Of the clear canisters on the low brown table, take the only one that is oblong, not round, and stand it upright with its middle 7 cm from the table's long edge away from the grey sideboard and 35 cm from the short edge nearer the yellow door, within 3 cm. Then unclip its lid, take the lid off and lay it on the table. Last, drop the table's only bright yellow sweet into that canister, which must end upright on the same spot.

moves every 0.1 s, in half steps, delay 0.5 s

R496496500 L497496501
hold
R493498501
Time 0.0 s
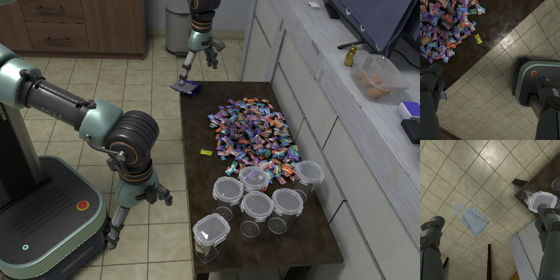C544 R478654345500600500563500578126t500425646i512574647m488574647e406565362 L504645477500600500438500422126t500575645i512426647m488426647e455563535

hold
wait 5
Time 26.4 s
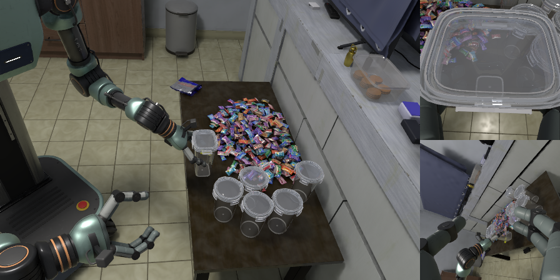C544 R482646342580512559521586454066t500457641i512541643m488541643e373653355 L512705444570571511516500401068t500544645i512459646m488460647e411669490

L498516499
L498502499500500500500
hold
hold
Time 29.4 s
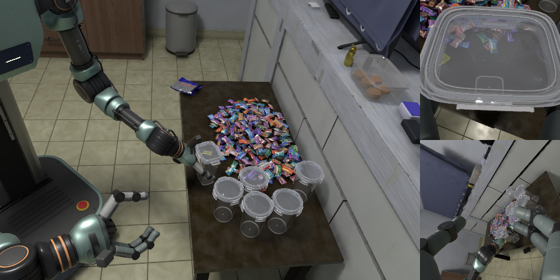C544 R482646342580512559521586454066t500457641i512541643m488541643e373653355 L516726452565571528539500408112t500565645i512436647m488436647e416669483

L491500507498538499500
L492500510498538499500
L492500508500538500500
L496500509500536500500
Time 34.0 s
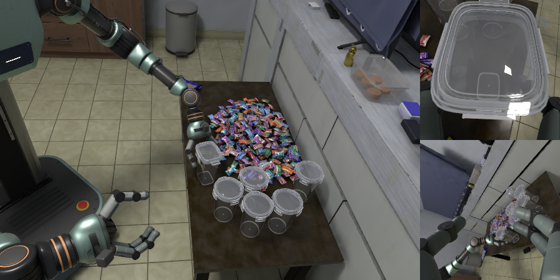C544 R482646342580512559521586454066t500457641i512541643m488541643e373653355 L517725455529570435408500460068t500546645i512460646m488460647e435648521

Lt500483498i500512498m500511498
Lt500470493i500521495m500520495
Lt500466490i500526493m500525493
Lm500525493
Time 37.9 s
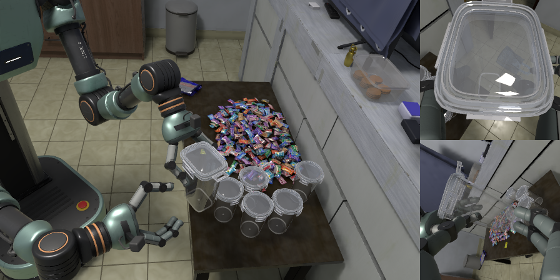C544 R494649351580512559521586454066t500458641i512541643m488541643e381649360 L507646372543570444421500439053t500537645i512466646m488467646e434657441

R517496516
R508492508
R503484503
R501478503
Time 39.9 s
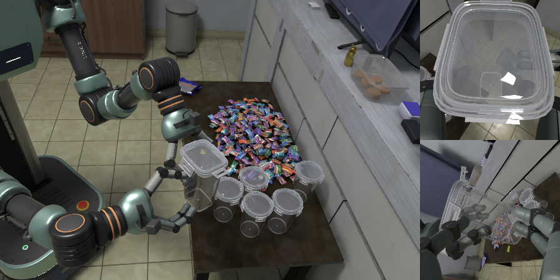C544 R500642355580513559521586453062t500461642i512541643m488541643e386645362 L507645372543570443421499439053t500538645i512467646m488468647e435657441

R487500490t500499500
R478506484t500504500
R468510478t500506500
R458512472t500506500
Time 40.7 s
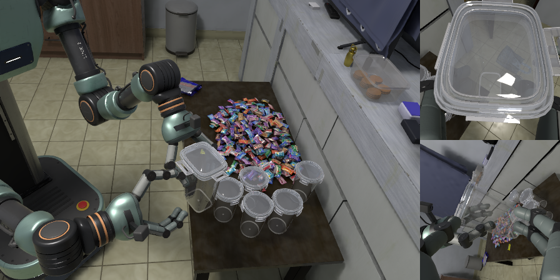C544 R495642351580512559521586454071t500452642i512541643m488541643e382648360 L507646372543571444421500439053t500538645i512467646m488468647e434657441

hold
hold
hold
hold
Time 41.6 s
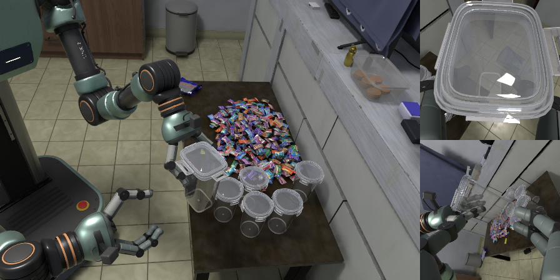C544 R484646343580512559521586454066t500458642i512541643m488541643e374653356 L507646372543571444421500439053t500538645i512467646m488468647e434657441

L493552590500468500500
R498498499 L492554592500466500500
L493554590501468498500
L493554590501468498500
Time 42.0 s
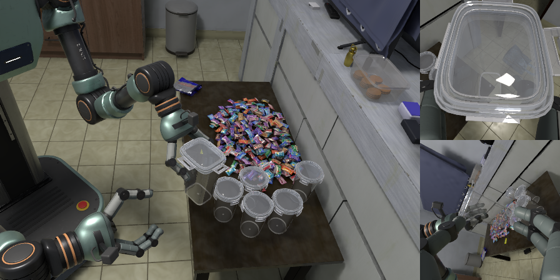C544 R484646343580512559521586454066t500458642i512541643m488541643e374653356 L507653383550571450430500429053t500538645i512467646m488468647e430661447

L494554586500468500500
L498560588500464500500
L500564582500464500500
L503568575500464500500
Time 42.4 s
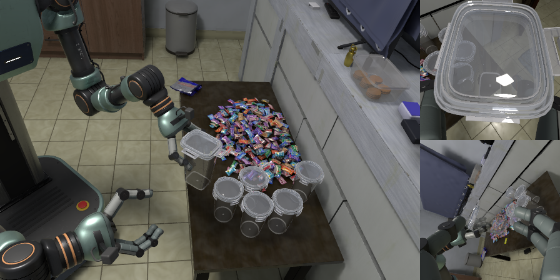C544 R484646343580512559521586454066t500458642i512541643m488541643e374652356 L506665403561571463449500414053t500538645i512467646m488468647e422668464

L506570570502464501500
L511572563502462501500
L515572554500462500500
L518576546500462500500
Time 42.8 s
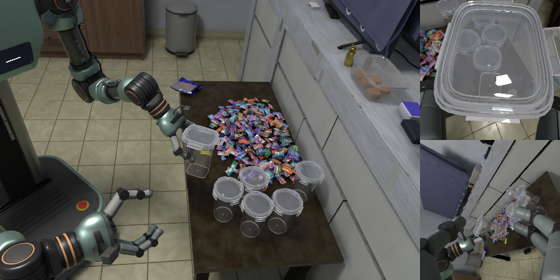C544 R484646343580512559521586454066t500458642i512541643m488541643e374652356 L506678422568570480472500404053t500538645i512467646m488468647e415670483

L519578543500462500500
L522578540500462500500
L521574537501464498500
L517572533501470498500
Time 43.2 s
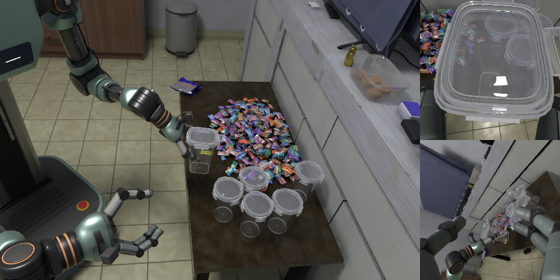C544 R484646343580512559521586454066t500458642i512541643m488541643e374652356 L508694437571571499499500400053t500538645i512467646m488468647e411669491

L510560524500478500500
L505548513500488500500
L501534503500496500500
L498516499
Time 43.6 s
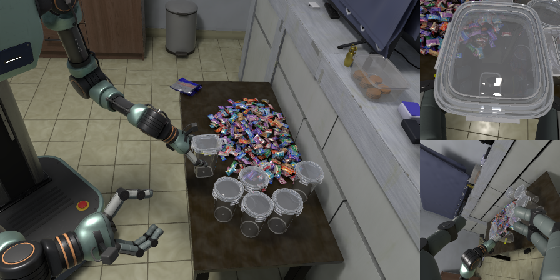C544 R484646343580512559521586454066t500458642i512541643m488541643e374652356 L513709446569571516523500403053t500538645i512467646m488468647e412669488

L498504499
hold
hold
Lt500483497i500514497m500514497
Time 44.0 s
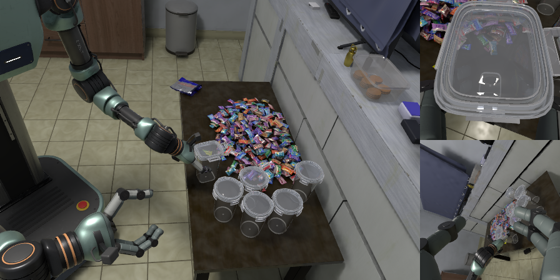C544 R484646343580512559521586454066t500458642i512541643m488541643e374652356 L516724451565570528540500408053t500538645i512467646m488468647e415670483

Lt500499500i500500501m500501500
Lt500501500i500499500m500499500
Lt500502500i500498500m500498500
Lt500502500i500497500m500497500
Lt500507500i500491500m500490500
Lt500517500i500483499m500481499
Lt500519500i500477499m500476499
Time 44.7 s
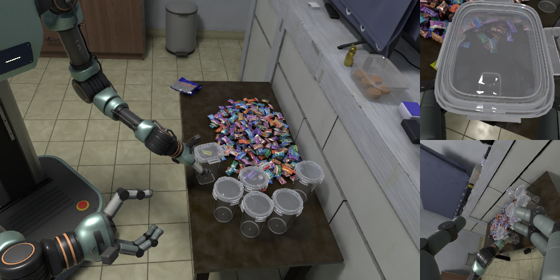C544 R484646343580512559521586454066t500458642i512541643m488541643e374652356 L516725451565570528540500408055t500539645i512466647m488467647e415670482

Lt500515500i500479499m500479499
Lt500510500i500487500
Lm500495500
hold
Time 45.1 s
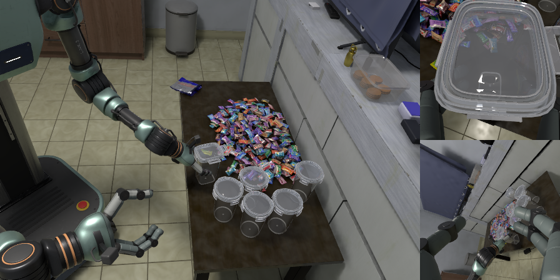C544 R484646343580512559521586454066t500458642i512541643m488541643e374652356 L515725451565571528540500408068t500545645i512459647m488460647e415670482

hold
hold
hold
hold
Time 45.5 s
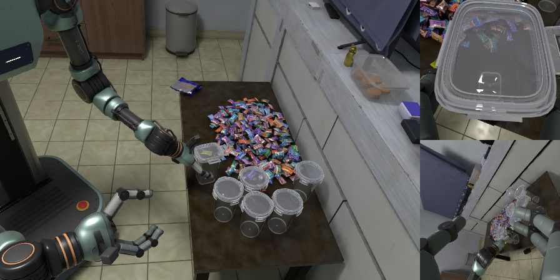C544 R484646343580512559521586454066t500458642i512541643m488541643e374652356 L515725451565571528540500408110t500564645i512437647m488437646e415670482

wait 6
L497498501500504500500
L495500502500514500500
L490500502500524500500
L490500502500532500500
L490502504500536500500
L491502507498538499500
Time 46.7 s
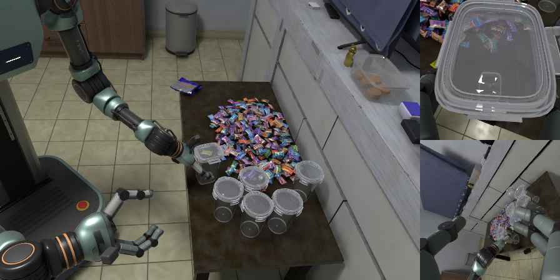C544 R484646343580512559521586454066t500458642i512541643m488541643e374652356 L516725451565571528540500408112t500565645i512436647m488436647e415670482

L492502508498538499500
L494500508500538500500
L495500511500540500500
L498498510500540500500
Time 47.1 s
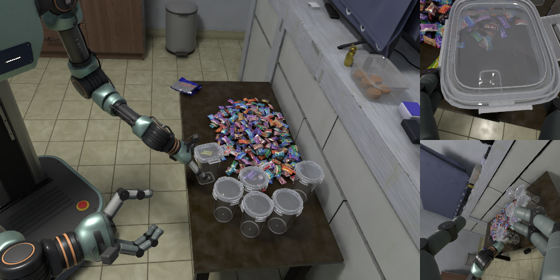C544 R484646343580512559521586454066t500458642i512541643m488541643e374652356 L514726451568571517524500403112t500565645i512436647m488436647e412669489

L500498511500538500500
L502498512500538500500
L502500510500538500500
L502498510500540500500
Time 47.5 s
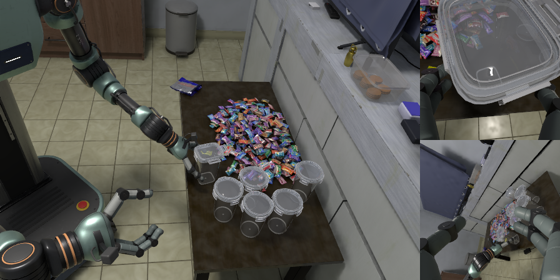C544 R484646343580512559521586454066t500458642i512541643m488541643e374652356 L513727452571571497496500400112t500565645i512436647m488436647e411666502

L503496508500538500500
L505498509500538500500
L506498507500538500500
L507496505500536500500
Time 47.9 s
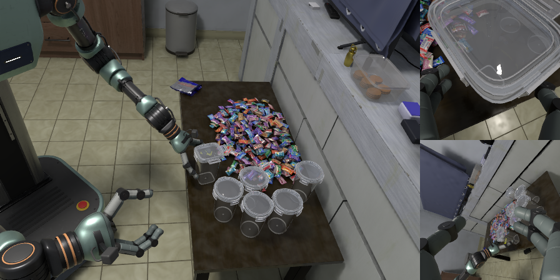C544 R484646343580512559521586454066t500458642i512541643m488541643e374652356 L513727454567571477468500405112t500565645i512436647m488436647e415659515

L507494503500536500500
L508494501500538500500
L510492498500538500500
L509492493498538499500
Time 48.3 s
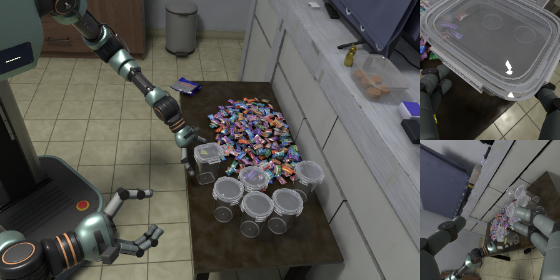C544 R484646343580512559521586454066t500458642i512541643m488541643e374652356 L514727455558571459442500418112t500565645i512436647m488436647e421653522

L509490493498536499500
L507490494498528499500
L504492495500520500500
hold
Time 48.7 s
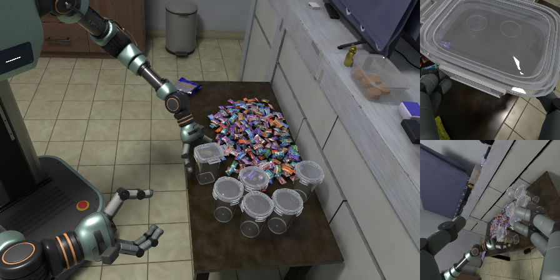C544 R484646343580512559521586454066t500458642i512541643m488541643e374652356 L516727456545571446422500437112t500565645i512436647m488436647e428649524

hold
hold
hold
Lt500493500i500505500m500505500
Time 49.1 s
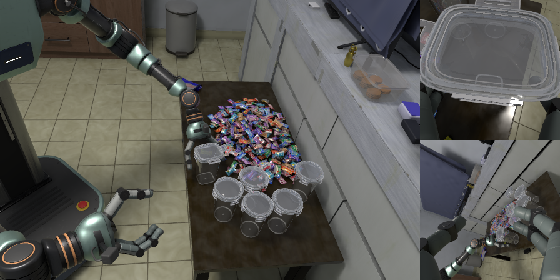C544 R484646343580512559521586454066t500458642i512541643m488541643e374652356 L517725455530570435409500458112t500565645i512436647m488436647e435648521

hold
Li500505500m500505500
Li500505500m500505500
Li500505500m500505500
Lt500499500i500505500m500505500
Lt500497500i500505500m500505500
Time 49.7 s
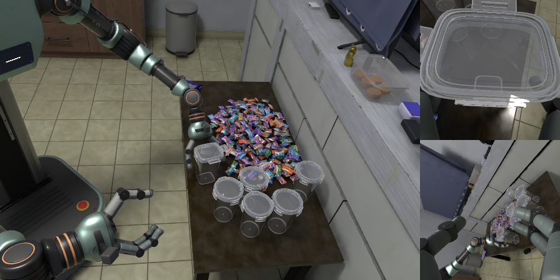C544 R484646343580512559521586454066t500458642i512541643m488541643e374652356 L518725455527571434407500462110t500564645i512437647m488437647e436649520

Lt500496500i500505500m500505500
Lt500496500i500505500m500505500
Lt500496500i500505500m500505500
Lt500497500i500505500m500506500
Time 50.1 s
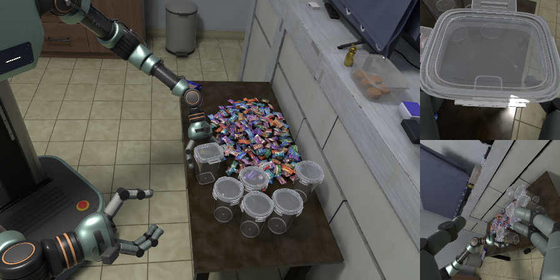C544 R484646343580512559521586454066t500458642i512541643m488541643e374652356 L518725454527571435408500462096t500558645i512445647m488445646e436649520

Lt500496500i500505500m500505500
Lt500496500i500505500m500505500
Lt500496500i500505500m500505500
Lt500496500i500505500m500505500
Lt500496500i500505500m500505500
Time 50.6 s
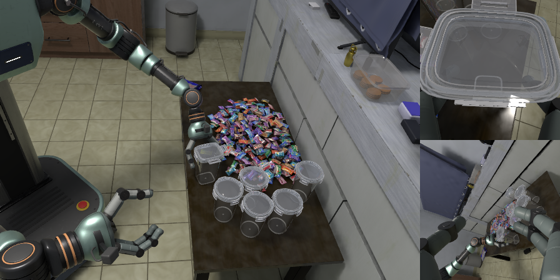C544 R484646343580512559521586454066t500458642i512541643m488541643e374652356 L518725454527571435408500462086t500554645i512451647m488451646e436649520

Lt500497500i500502500m500502500
Lt500484499i500511499m500511499
Lt500471496i500521497m500521497
Lt500465493i500527495m500526495
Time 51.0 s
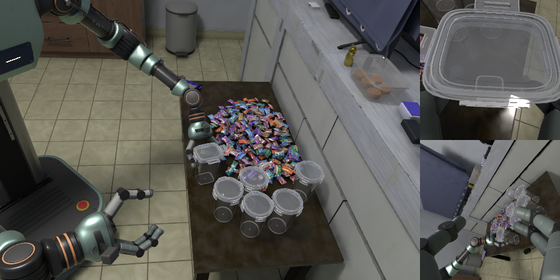C544 R484646343580512559521586454066t500458642i512541643m488541643e374652356 L518725454527571435408500462076t500550645i512456647m488457646e436649520

Lm500526495
Lt500465492i500529494m500529494
hold
L498496499
hold
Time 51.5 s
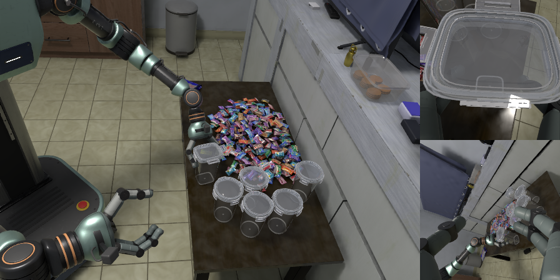C544 R484646343580512559521586454066t500458642i512541643m488541643e374652356 L518725455527571435408500462071t500546645i512458647m488459646e436649520

L498488499
R499498502 L497464497
R503500503 L494438489500498500500
R502500505 L484420472500496500500
R502500505 L475408457500494500500
R504500506 L469402448500492500500
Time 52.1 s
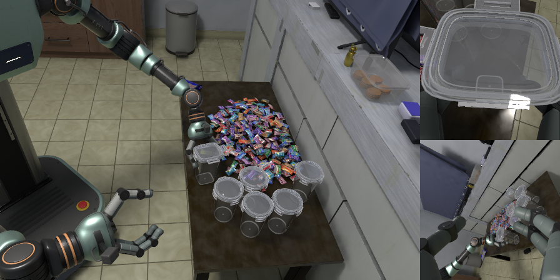C544 R484646343580512559521586454066t500458642i512541643m488541643e374652356 L518725454527571435408500462068t500545645i512459647m488460646e436649520

R505500504 L472404443500490500500
R505502504 L473408439498492499500
R506502507 L476410434497492501500
R505502509 L482416430499492502500
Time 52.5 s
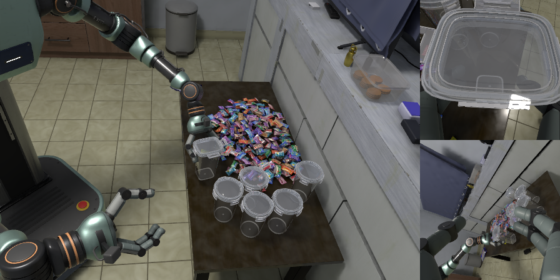C544 R485646344580512559521586454066t500458642i512541643m488541643e375652356 L517716453527571435408500461068t500545645i512459647m488460646e437642527

R506502507 L487420423500492500500
R508502508 L491426416498492499500
R508502508 L494432411498492499500
R506502507 L496436405498494499500
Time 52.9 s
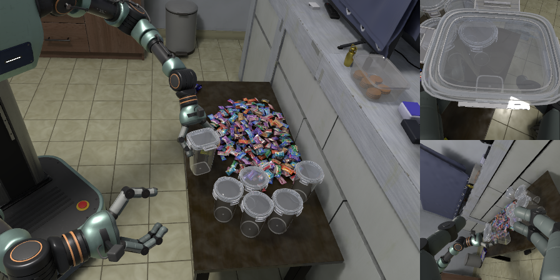C544 R486647345580512559521586454066t500458642i512541643m488541643e376652357 L510694439532571437411501455068t500545645i512459647m488460646e442630534

R504502506 L499442404500494500500
R504500506 L501442405500494500500
R504500506 L499442404500494500500
R504500506 L499442404500494500500
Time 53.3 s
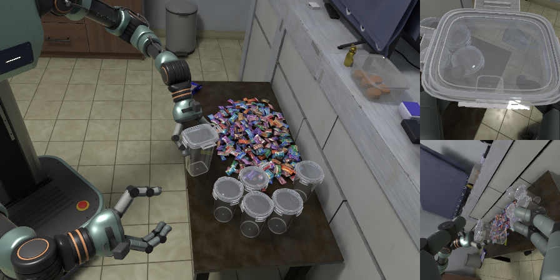C544 R488648347580512559521586454066t500458642i512541643m488541643e377651358 L508677423536571439414500450068t500545645i512459647m488460646e442640525

R502500505 L498442406500494500500
R503498503 L498442406500494500500
R503498503 L499448415500494500500
R502500505 L497458434
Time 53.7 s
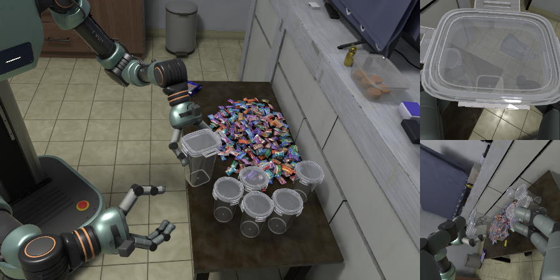C544 R490648348580512559521586454066t500458642i512541643m488541643e378651359 L508664403539570440416500446068t500545645i512459647m488460646e440661491

R500500504 L498472458
L500484480
L500496496500498500500
hold
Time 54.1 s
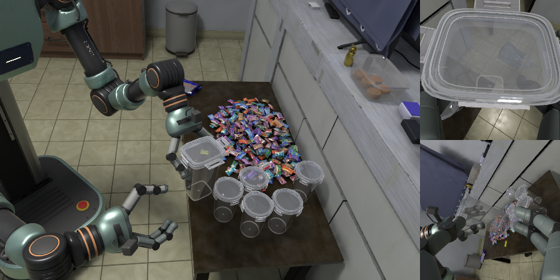C544 R491649349580512559521586454066t500458642i512541643m488541643e379650359 L508654385541570442418500442068t500545645i512459647m488460646e437661455

hold
R512498512
R529496523
R537496526
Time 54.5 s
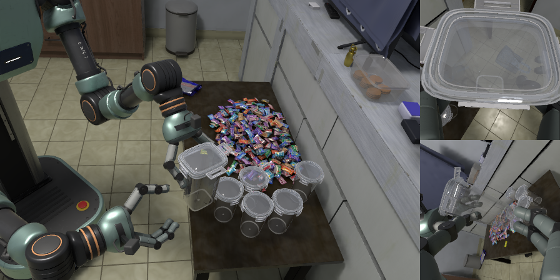C544 R492649350580512559521586454066t500458642i512541643m488541643e379650360 L508646372542571443420500441068t500545645i512459647m488460646e435657441

R535496525
R526498522 L497496501
R517496516
R510490508
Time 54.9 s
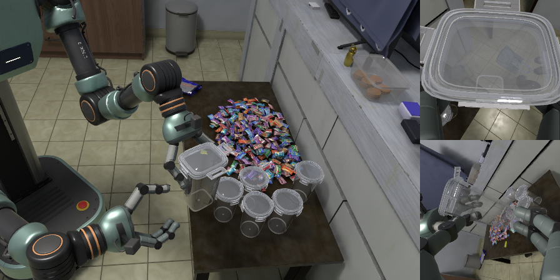C544 R493649351580512559521586454066t500458642i512541643m488541643e380650360 L508646372542571443420500440068t500545645i512459647m488460646e435657441

R503484503
R499480502
R499478502
R499480502
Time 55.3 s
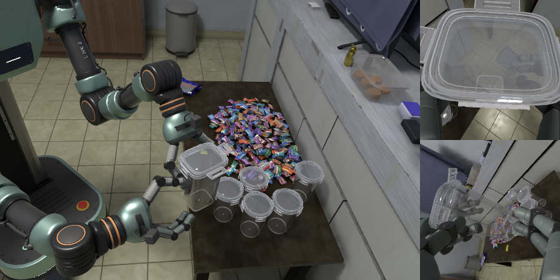C544 R500649356580512559521586454066t500458642i512541643m488541643e385646362 L508646372542571443420500440068t500545645i512459647m488460646e435657441

R499480502t500497500
R496480500
R493478497t500494501
R492482494t500493501
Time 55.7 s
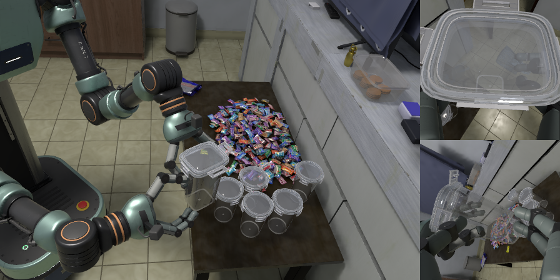C544 R502648356580512559521586454064t500459641i512541643m488541643e386645362 L508646372543571443420500440068t500544645i512459647m488460646e435657441

R490484494t500491501
R488486493t500489501
R487486490t500488501
R487486490t500487500
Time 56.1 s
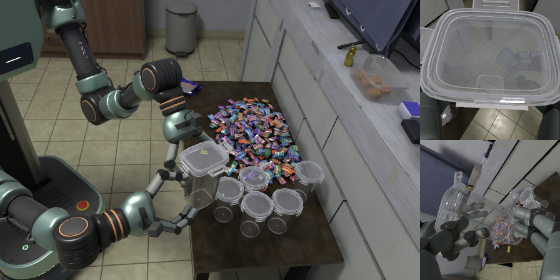C544 R501645356580512559521586454061t500462641i512541643m488541643e386645362 L508645372542570443420499440068t500545645i512459646m488460647e435657441

R486484488t500487500
R484484487t500486500 Li500525495m500525494
R484484487t500485500
R489492495
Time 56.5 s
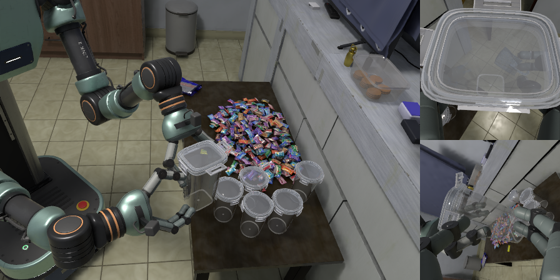C544 R500643355580513559520586453060t500463641i512541643m488541643e385646362 L507644371542570442420498440068t500546645i512460646m488461647e435656441

R489498495
R487500495t500495500
R484502491t500498500
R476504484t500500499
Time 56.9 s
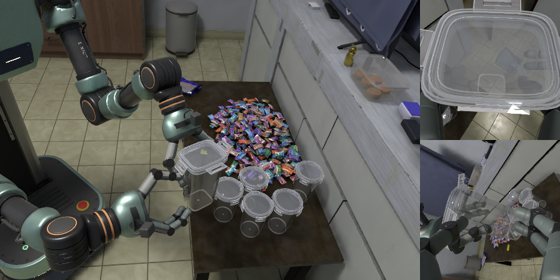C544 R497642353580513559520586453065t500459642i512541643m488541643e384646361 L508645372542570443420499440068t500546644i512460646m488461647e436657441

R466508477t500505500 L497498501501500498500
R457512469t500507500
R452514465
R457514469 L500496500
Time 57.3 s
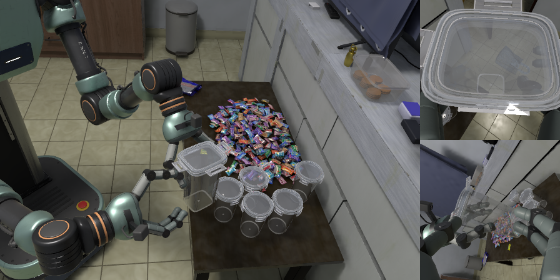C544 R495641352580512559521586454072t500451642i512541643m488541643e383647360 L508646372542570443420499440068t500546644i512460646m488461647e435657441

R466508477
R480502490
R493500497
hold
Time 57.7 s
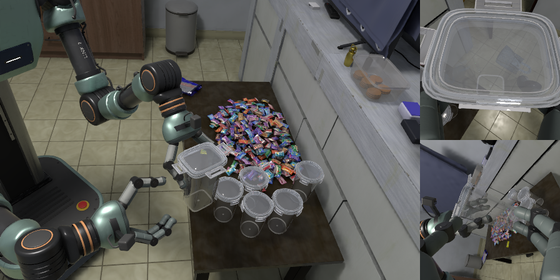C544 R489643347580512559521586454069t500454642i512541643m488541643e378650358 L508646372542571443420500440068t500546644i512460646m488461647e435657441

hold
L497510523500492500500
L493526547500484500500
L493540569500476500500
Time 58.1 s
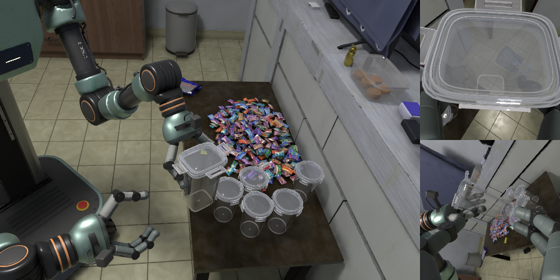C544 R482645342580512559521586454066t500457642i512541643m488541643e373653355 L508646372542571443420500440068t500546644i512460646m488461647e435657441

L493548584500470500500
L493552590500468500500
L493552590500468500500
L492554592500468500500
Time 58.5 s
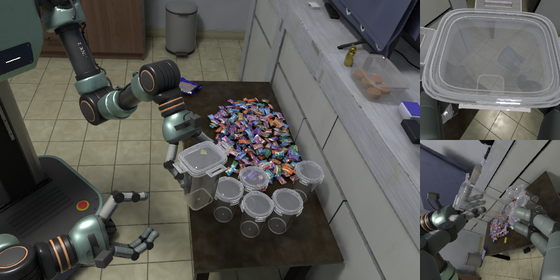C544 R482646342580512559521586454066t500457642i512541643m488541643e373653355 L508648375545571445422500437068t500546644i512460646m488461647e434658442

L492554592500468500500
L493554590500468500500
L496554587501466498500
L497558585501466498500
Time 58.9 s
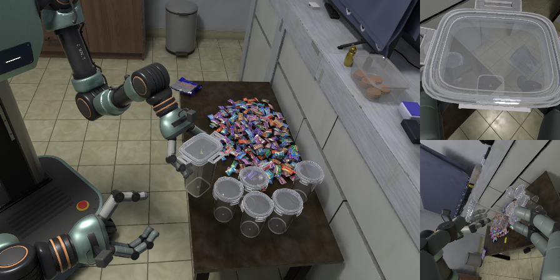C544 R482646342580512559521586454066t500457642i512541643m488541643e373653355 L507659393555571456438500422068t500546644i512460646m488461647e426665456

L499562582502464501500
L505568578502462501500
L508570568500462500500
L511572561500464500500
